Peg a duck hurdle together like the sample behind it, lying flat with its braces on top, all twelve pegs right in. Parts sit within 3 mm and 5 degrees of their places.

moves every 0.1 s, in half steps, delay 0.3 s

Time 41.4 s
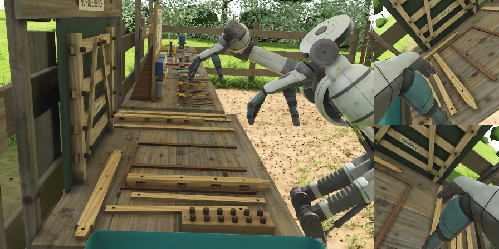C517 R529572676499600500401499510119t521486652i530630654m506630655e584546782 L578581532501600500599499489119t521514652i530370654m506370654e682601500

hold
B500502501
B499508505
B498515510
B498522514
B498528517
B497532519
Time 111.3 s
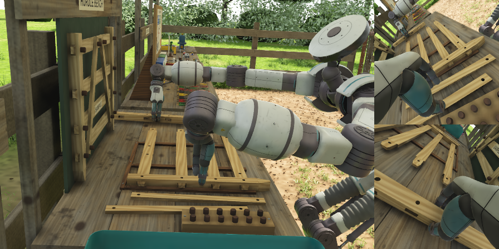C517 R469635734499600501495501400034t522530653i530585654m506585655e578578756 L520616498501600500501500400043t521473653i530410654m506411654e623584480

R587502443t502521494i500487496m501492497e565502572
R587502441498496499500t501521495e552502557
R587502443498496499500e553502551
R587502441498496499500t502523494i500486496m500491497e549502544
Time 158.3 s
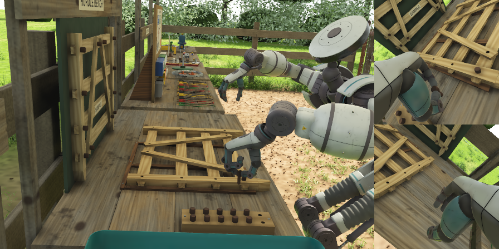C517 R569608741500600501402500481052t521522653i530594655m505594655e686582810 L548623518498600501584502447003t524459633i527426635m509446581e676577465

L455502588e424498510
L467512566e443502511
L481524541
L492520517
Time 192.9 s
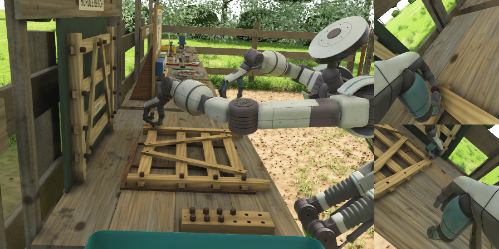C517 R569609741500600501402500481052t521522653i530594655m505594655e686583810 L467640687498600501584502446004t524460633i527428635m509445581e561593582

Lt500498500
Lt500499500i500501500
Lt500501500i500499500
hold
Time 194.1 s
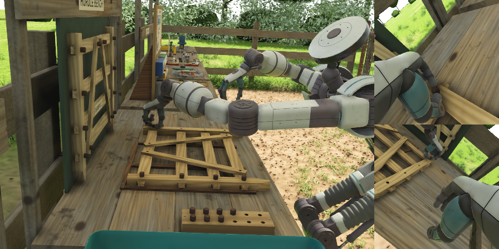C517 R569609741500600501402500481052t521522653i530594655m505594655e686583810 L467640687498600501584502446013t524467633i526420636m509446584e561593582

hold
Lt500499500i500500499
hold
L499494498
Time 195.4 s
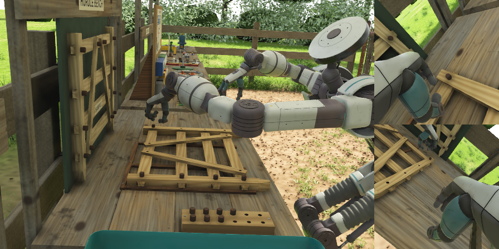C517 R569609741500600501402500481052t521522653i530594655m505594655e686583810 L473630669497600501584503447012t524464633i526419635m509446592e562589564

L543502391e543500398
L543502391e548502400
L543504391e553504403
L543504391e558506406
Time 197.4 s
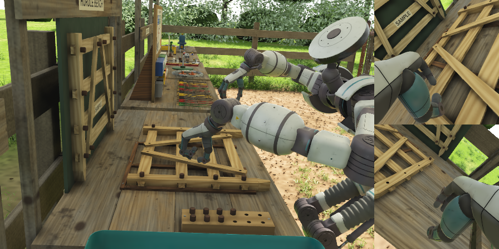C517 R569609741500600500402500481052t521522653i530594655m505594655e686583810 L519631552498600501584503446012t524464633i526419635m509446592e636588474

L541502392
L539500392
L540500394
L542500394
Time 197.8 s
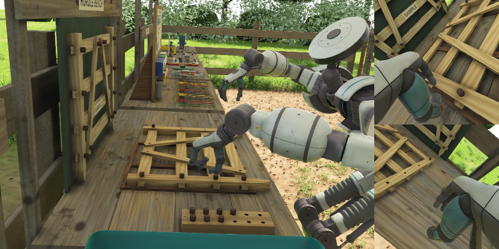C517 R569608741500600500402500481052t521522653i530594655m505594655e686583810 L528631529498600501584503446012t524464633i526419635m509446592e653585468

L542502394
L542502394
L540500396
L535500413
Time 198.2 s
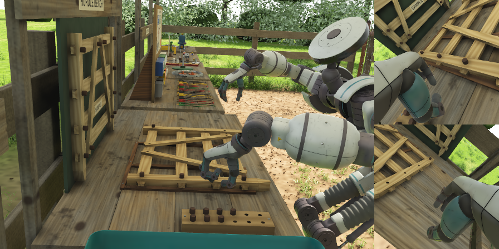C517 R569609741500600500402500481052t521522653i530594655m505594655e686583810 L536631507498600501584503446012t524464633i526419635m509446592e668581465

L525500436
L513502465
hold
L500502500
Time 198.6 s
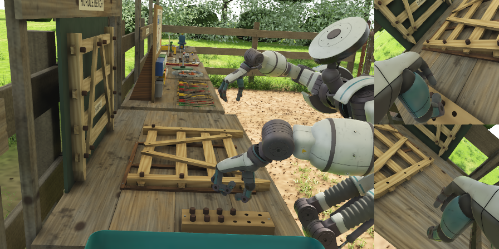C517 R569608741500600501402500481052t521522653i530594655m505594655e686583810 L543631488497600502584503446012t524464633i526419635m509446592e677578465

hold
L500502500
L500516500
L501530502
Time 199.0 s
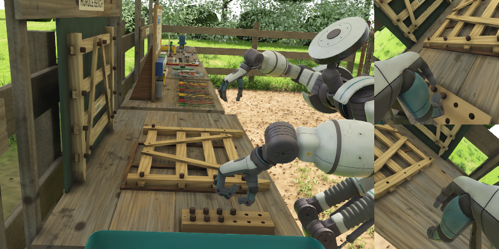C517 R569609741500600501402500481052t521522653i530594655m505594655e686583810 L544631486498600501584503446012t524464633i526419635m509446592e678578465

L501536502
L498534501
L500532500
L500526500
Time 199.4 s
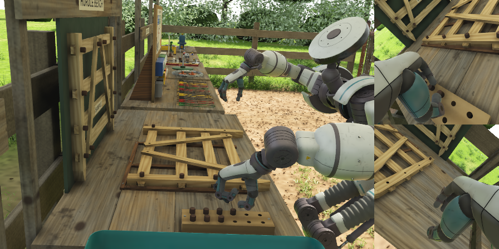C517 R569609741500600501402500481052t521522653i530594655m505594655e686583810 L544637487498600501584502446012t524464633i526419635m509446592e678578465

L500516500
hold
L500500500
Lt500499500i500501500
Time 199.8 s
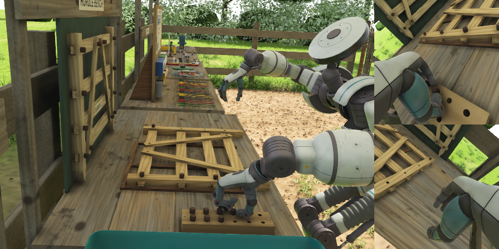C517 R569608741500600501402500481052t521522653i530594655m505594655e686583810 L544642487498600501584502446012t524464633i526419635m509446592e677579465

Lt500496500i500504500
hold
Li501504500
Lt500498500i501504500
Lt500498500i501504500
Lt500497500i500504500
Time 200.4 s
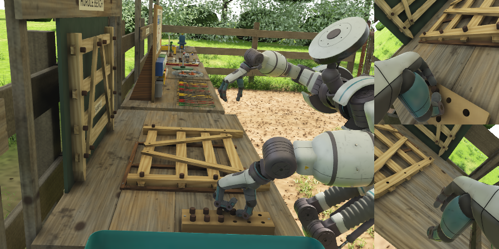C517 R569609741500600501402500481052t521522653i530594655m505594655e686583810 L544642487498600501584502446007t524461633i526423635m509446592e677579465

Lt500501500i499500500
Lt500499499i500502499m500500497
Lt500498498m500501496
Lt501496498i501504498
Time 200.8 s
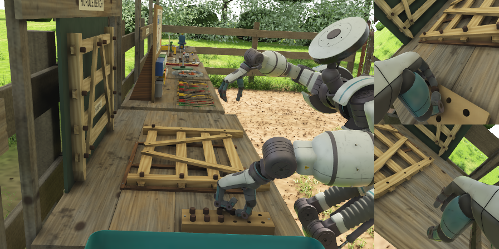C517 R569609741500600501402500481052t521522653i530594655m505594655e686583810 L544642487498600501584502446004t524460634i527426635m509446592e677579465

Li501503499m500500496
Lm500500496
Li500503499m500500496
Lm500500496
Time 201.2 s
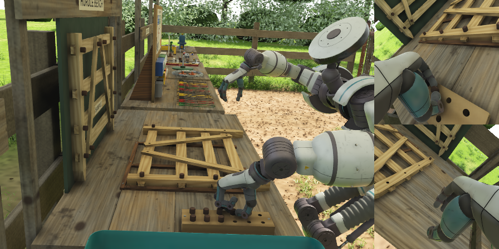C517 R569609741500600501402500481052t521522653i530594655m505594655e686583810 L544642486498600501584502446003t524460633i527426635m509447589e677579465

L500496500
L500480500
L500460500m500499498
L500444500
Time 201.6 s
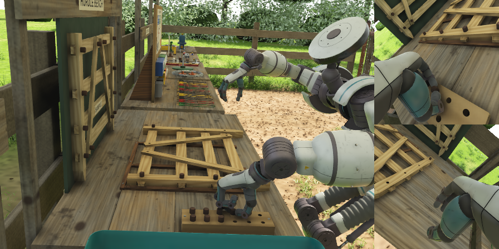C517 R569609741500600501402500481052t521522653i530594655m505594655e686583810 L544642487498600501584502446003t524460633i527426635m509446583e677579465

L501436504
L502436527
L503442553
L504464582
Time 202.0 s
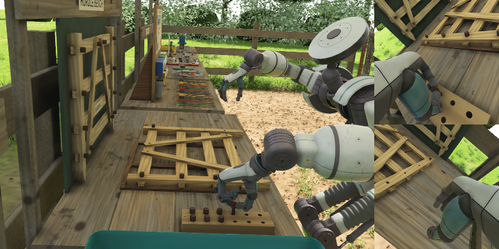C517 R569608741500600501402500481052t521522653i530594655m505594655e686583810 L544633487498600501584502447003t524460633i527427635m509445581e678578465

L505488601
L506500611
L508502612500500500500
L508502610
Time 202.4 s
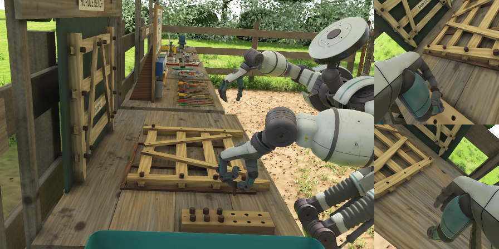C517 R569608741500600501402500481052t521522653i530594655m505594655e686583810 L545623500498600501584502447003t524459633i527427635m509445581e677578465

L506500611
L506500611e459508502
L506500611e455506503
L506498613e447508505
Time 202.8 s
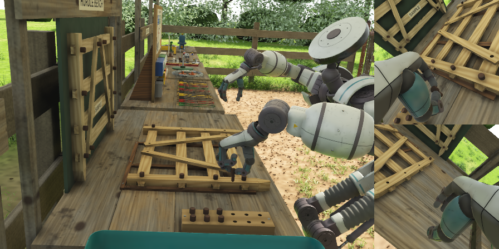C517 R569608741500600501402500481052t521522653i530594655m505594655e686583810 L547623523498600500585502447003t524459633i527427635m509445581e672580465

L506502613
L506500611
L506500611
L508500610
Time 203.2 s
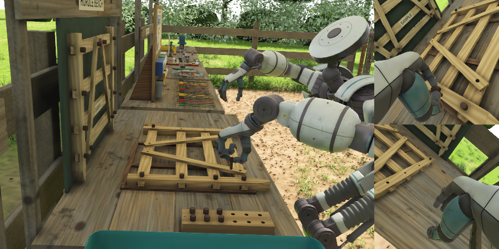C517 R569609741500600501402500481052t521522653i530594655m505594655e686583810 L548623547498600500585502447003t524459633i527427635m509445581e661582466

L508500610e416512525
L506500611e409510531
L506500613e404514537
L506502613e402518542
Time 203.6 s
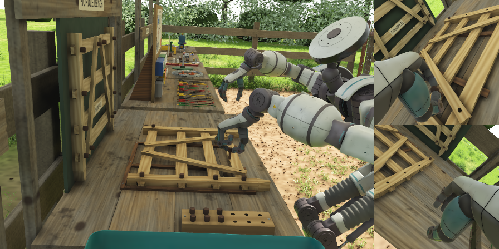C517 R569608741500600501402500481052t521522653i530594655m505594655e686583810 L550623571498600500585502447003t524459633i527427635m509445581e644586471

L506500611e398516551
L506500611e397514560
L508500612t500497500e398512564
L508500612e398512572
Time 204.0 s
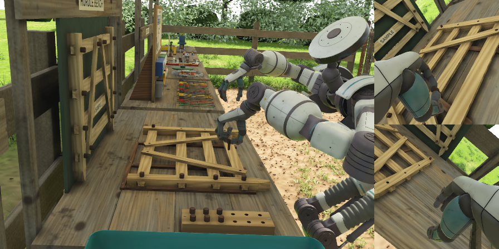C517 R569609741500600501402500481052t521522653i530594655m505594655e686583810 L551623595498600500585502447003t524459633i527427635m509445581e622589480

L506500611e401510581
L506498611e405506589
L508500610e409506596
L508500612e414506598
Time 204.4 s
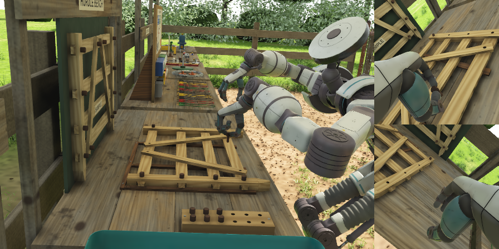C517 R569609741500600501402500481052t521522653i530594655m505594655e686583810 L553623619498600500585502447003t524459633i527426635m509445581e600591496

L506500613e421502600
L506500611e429500605
L508500610e435500611
L508500612e441498611
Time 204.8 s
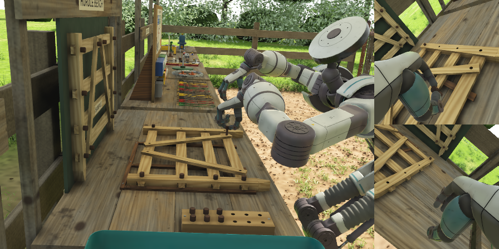C517 R569609741500600501402500481052t521522653i530594655m505594655e686583810 L554623643498600500585502447003t524459633i527426635m509445581e582592517

L508500612e449498611
L508500610e457498609
L506502605502500501500e466498604
L505514580
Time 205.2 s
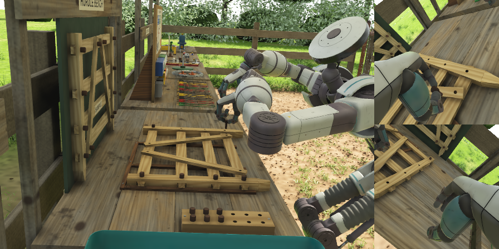C517 R569609741500600501402500481052t521522653i530594655m505594655e686583810 L556623667498600500585502447003t524459633i527426635m509445581e569591542

L505524551
L502518522
L500506506
hold
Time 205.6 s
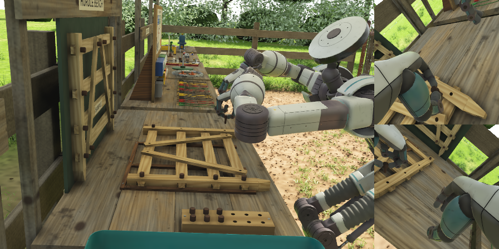C517 R569609741500600501402500481052t521522653i530594655m505594655e686583810 L557625687498600500585502447003t524459633i527426635m509445581e564592560

hold
L499516498
L498528499
L498532501
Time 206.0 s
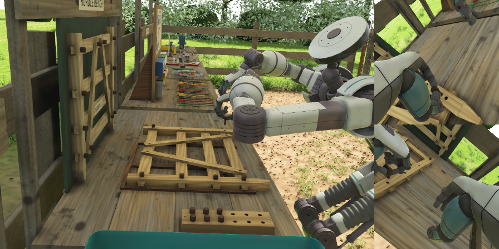C517 R569608741500600501402500481052t521522653i530594655m505594655e686583810 L557627688498600501585502447003t524459633i527426635m509445581e564593560

L500526500
L500522500
L500518500e501502498
L500520500
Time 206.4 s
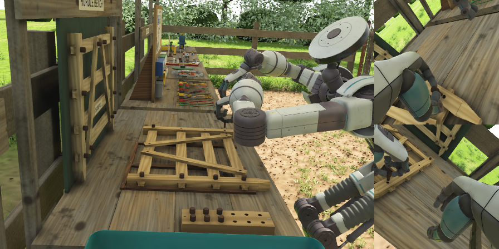C517 R569609741500600501402500481052t521522653i530594655m505594655e686583810 L557632688498600501585502447003t524459633i527426635m509445581e564597560

L500522500
L500528500
L500526500
L500518500
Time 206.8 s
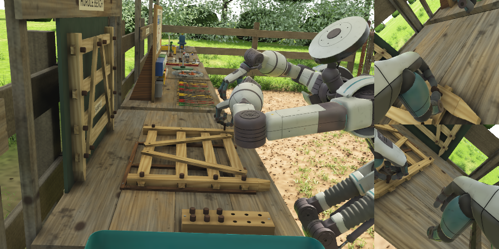C517 R569608741500600501402500481052t521522653i530594655m505594655e686583810 L557636688498600501585502447003t524459633i527426635m509445581e565599559

hold
hold
hold
Lt500499499i500502499
